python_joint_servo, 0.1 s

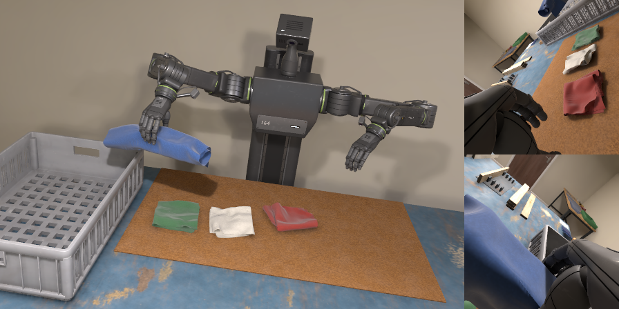R joints 122 57 -109 83 78 -67 41, 624 -378 264, 10 -3 -99, 97 -24 11, 58, tips 16 -2 105, 17 69 106, 3 68 106, -10 68 102, -23 64 91. L joints 94 83 -82 129 92 -53 8, 445 232 177, 13 -11 -99, -75 63 -17, 40, tips 13 -13 104, 18 -66 105, 3 -65 105, -11 -66 102, -23 -68 92. Torso joints 620. Base. Camera 1862 -107 807, -91 -4 -41, -9 99 10
right.servo_j([2.129, 1.002, -1.894, 1.449, 1.363, -1.169, 0.721])
right.gripper.move(0.058)
right.move_thumb(0.016, -0.002, 0.105)
right.move_index(0.017, 0.069, 0.106)
right.move_middle(0.003, 0.068, 0.106)
right.move_ring(-0.010, 0.068, 0.102)
right.move_little(-0.023, 0.064, 0.091)
left.servo_j([1.642, 1.448, -1.428, 2.247, 1.614, -0.916, 0.139])
left.gripper.move(0.040)
left.move_thumb(0.013, -0.013, 0.104)
left.move_index(0.018, -0.066, 0.105)
left.move_middle(0.003, -0.065, 0.105)
left.move_ring(-0.011, -0.066, 0.102)
left.move_little(-0.023, -0.068, 0.092)
torso.move(0.620)
base.move(0.000, 0.000, 0.000)

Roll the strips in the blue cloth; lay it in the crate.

right.servo_j([2.131, 1.003, -1.894, 1.453, 1.359, -1.168, 0.725])
right.gripper.move(0.044)
right.move_thumb(0.014, 0.034, 0.101)
right.move_index(0.017, 0.051, 0.102)
right.move_middle(0.004, 0.057, 0.103)
right.move_ring(-0.010, 0.064, 0.102)
right.move_little(-0.023, 0.063, 0.091)
left.servo_j([1.642, 1.449, -1.428, 2.247, 1.614, -0.916, 0.138])
left.move_index(0.018, -0.065, 0.106)
left.move_middle(0.003, -0.066, 0.105)
left.move_ring(-0.010, -0.067, 0.102)
base.move(-0.002, -0.009, 0.007)
